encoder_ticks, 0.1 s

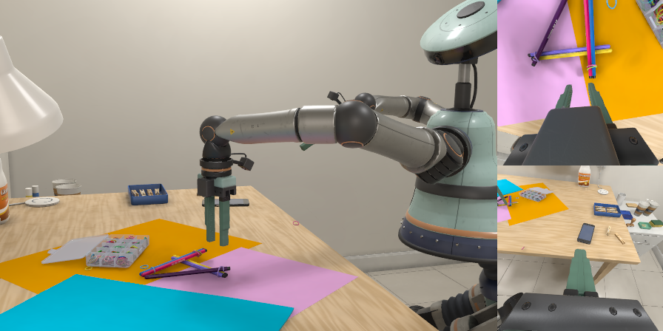R joints 105 50 -90 121 -107 45 38, 489 -46 172, 59 60 -54, 71 -70 -1, 0. L joints -39 115 28 74 113 -83 71, 427 530 48, 0 -1 -100, 96 -26 0, 31. Torso joints 127. Camera -229 1531 417, 49 -85 -17, -87 -50 0
3238,2619,1029,3426,829,2563,2485,0,1608,3351,2364,2893,3328,1104,2858,31,127

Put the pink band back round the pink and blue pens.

3238,2619,1029,3426,829,2563,2484,0,1572,3381,2377,2885,3350,1126,2866,25,127
